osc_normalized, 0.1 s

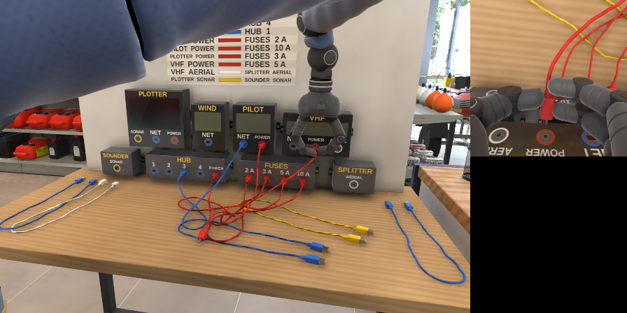R 853 -506 152, 7 1 -100, -5 100 1, 6, tips 0 -17 159, 15 8 161, -15 15 160. Base. Camera -103 -538 413, 93 26 -28, 27 -96 0

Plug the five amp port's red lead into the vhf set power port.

[0.018, 0.002, -0.005, 0.000, 0.000, 0.000, 1.00, 0.000, 0.000, 0.000, 0.000, 0.000, 0.000, 0.000, 0.000, 0.000, 0.000, 0.000, -0.002]
